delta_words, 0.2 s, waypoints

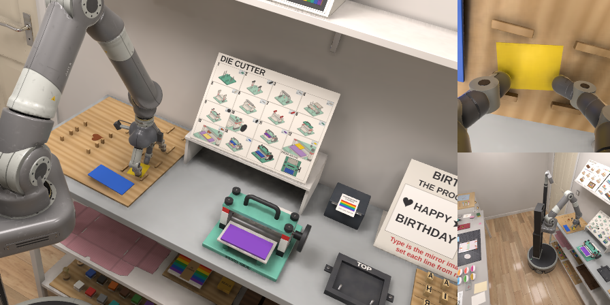R -154 979 1160, 0 100 0, 27 0 96, 44, tips 0 -37 176, 30 111 168, 0 30 178, -30 110 168. Camera 1011, 9 60 79, 99 -15 0

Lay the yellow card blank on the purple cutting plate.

R up 2 away 2 tipaway 0 close 15t500507498i500494504m500493498r500492505
